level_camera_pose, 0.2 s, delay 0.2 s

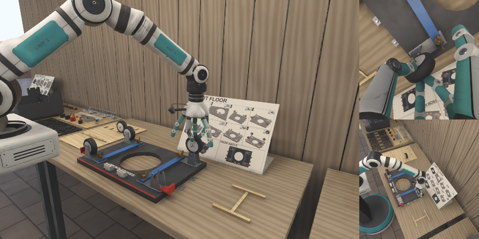R 64 323 860, -1 100 -1, 60 1 80, 18, tips 0 -19 146, 89 -29 145, 8 14 144, -7 14 145, -89 -29 145. Base. Camera 464, 0 28 96, 100 -1 0
R516581465499600499560501580018t500500500i500500500m500500500r500500500l500500500 B500500500

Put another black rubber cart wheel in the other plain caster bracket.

R516590465499600499560501580021t500534473m510474489r491473488
